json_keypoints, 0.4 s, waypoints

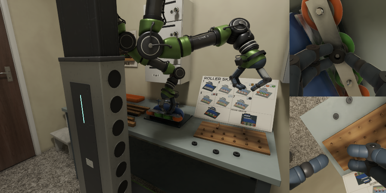R 220 -503 279, 0 0 -100, 40 92 0, 24, tips 0 -21 129, 12 20 131, -12 20 131. L 322 -107 84, 1 -1 -100, -90 44 -1, 16, tips 0 18 144, 12 -15 146, -12 -14 146. Base. Camera -499 -523 426, 79 56 -26, 58 -82 -3
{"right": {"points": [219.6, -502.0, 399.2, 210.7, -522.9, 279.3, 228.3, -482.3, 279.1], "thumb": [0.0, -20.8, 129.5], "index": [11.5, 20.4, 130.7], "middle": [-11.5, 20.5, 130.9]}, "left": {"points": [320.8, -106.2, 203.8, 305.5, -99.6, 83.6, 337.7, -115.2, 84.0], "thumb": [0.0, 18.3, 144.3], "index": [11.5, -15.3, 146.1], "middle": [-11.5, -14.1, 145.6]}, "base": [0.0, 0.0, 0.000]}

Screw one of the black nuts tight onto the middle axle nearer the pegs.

{"right": {"points": [219.5, -501.8, 399.4, 210.8, -522.5, 279.5, 228.2, -482.3, 279.3], "thumb": [0.0, -21.4, 129.6], "index": [11.5, 20.0, 131.3], "middle": [-11.5, 21.1, 130.7]}, "left": {"points": [321.4, -106.9, 204.0, 321.8, -96.4, 84.0, 321.8, -117.3, 84.0], "thumb": [0.0, 9.6, 141.4], "index": [11.5, -10.7, 144.8], "middle": [-11.5, -8.6, 143.6]}, "base": [0.1, 0.0, 0.000]}
